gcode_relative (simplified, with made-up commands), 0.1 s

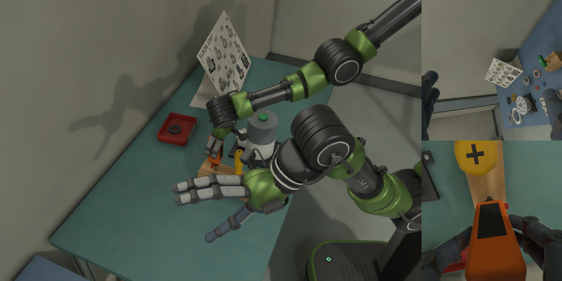R 687 -127 995, 20 -6 -98, 44 90 4, 35, tips 0 -25 144, 12 26 147, -12 27 147. L 718 391 1361, 92 25 -32, -31 -8 -95, 126, tips 0 75 145, 12 -74 147, -12 -74 147. Base. Camera 696 751 1888, 1 -72 -70, -100 -1 0

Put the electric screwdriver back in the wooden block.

T1 G91 G1 X0.0 Y0.0 Z0.0 A0.0 B0.0 C0.0 S20.4
